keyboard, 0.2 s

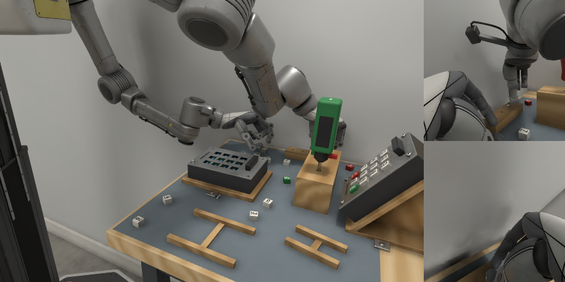R 319 317 732, 10 99 0, 99 -10 3, 0, tips 18 43 122, 19 61 124, 7 47 76, -11 44 68. L 157 308 760, 58 68 -44, -81 45 -38, 3, tips 17 -37 122, 19 -65 124, 7 -47 81, -11 -44 71. Base. Camera 1230, 0 36 93, 100 -1 0

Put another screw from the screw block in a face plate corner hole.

R> a6 r8 w2 index 0 -1 0 ring 0 1 -1
